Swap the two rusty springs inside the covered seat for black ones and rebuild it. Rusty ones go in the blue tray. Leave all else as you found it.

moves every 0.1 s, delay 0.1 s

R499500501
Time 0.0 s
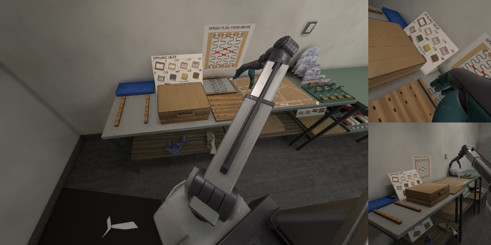C550 R583592411500600500447500585093t515490622i521603619m504605623r487605619l472601598e589554371

R499497501
R499490501e500490500
R499482500e500482500
R499477500e500477499
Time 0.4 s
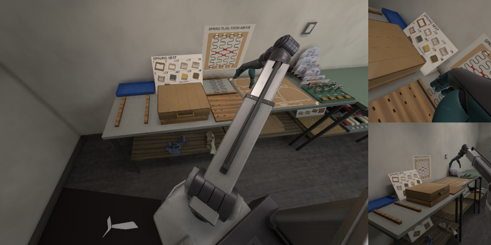C550 R583589411500600500447500585093t515490622i521603619m504605623r487605619l472601598e589550371

R499478501e500478500
R499482501e500482500
R499490501
hold
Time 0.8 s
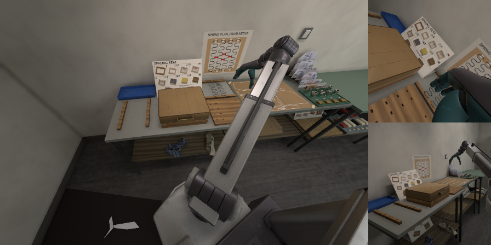C550 R582594409500600500448500586093t515490622i521603619m504605623r487605619l472601598e587557368

hold
hold
hold
B499501500
B497505500
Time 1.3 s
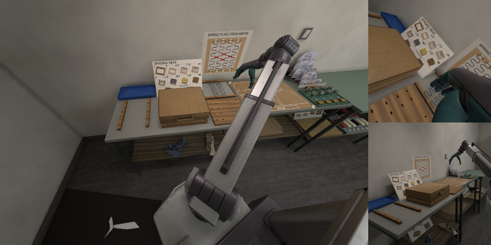C550 R582594409500600500448500586093t515490622i521603619m504605623r487605619l472601598e587556368

R499500500 B493513500
B489521500
B485528500
B481534500
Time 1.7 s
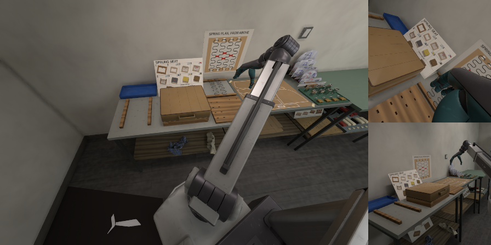C550 R580599404500600500447500585093t515490622i521603619m504605623r487605619l472601598e587560365

B478540500
B475545500
B472549500
B470553500
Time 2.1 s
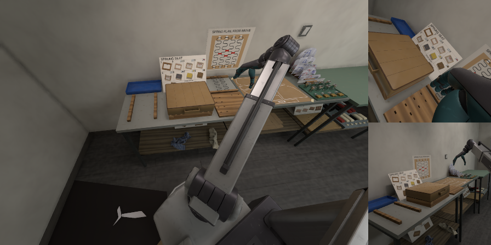C550 R582597407500600500447500585093t515490622i521603619m504605623r487605619l472601598e589559369

B470555499
B470556499
B470555500
B470554500
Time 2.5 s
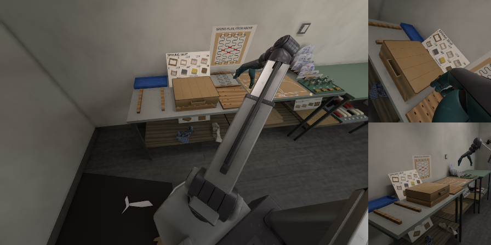C550 R574596406500600500447500584093t515490622i521603619m504605623r487605619l472601598e581558366

B471551500
B473547500
B476543500
B480538500
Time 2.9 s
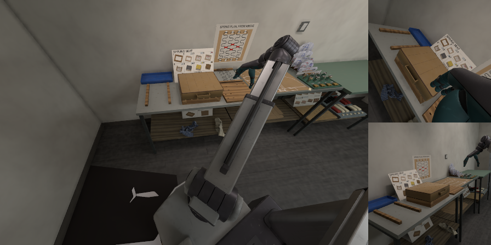C550 R575594401500600500448500585093t515490622i521603619m504605623r487605619l472601598e581556360

B483531500
B487524499
B491516499
B495508500
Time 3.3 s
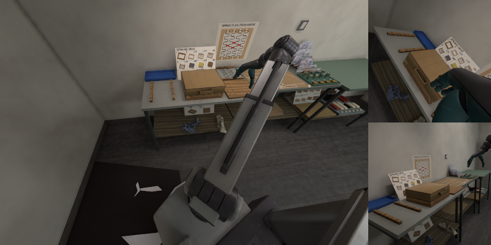C549 R581598406500600500447500585093t515490622i521603619m504605623r487605619l472601598e588560367

hold
hold
hold
hold
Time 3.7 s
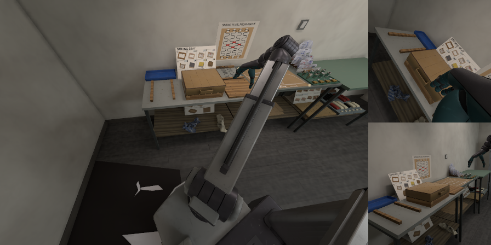C550 R582595408500600500448500585093t515490622i521603619m504605623r487605619l472601598e588556368

R497502504501501500500t500502500i500498501m500498500r500498500l500499501
R494506508503501500500t500505500i500495502m500494500r500495500l500496502
R489511515506502501500t500508500i500492502m500491500r500492500l500494503
R484515522508503501500t500510500i500491502m500490500r500490500l500493504
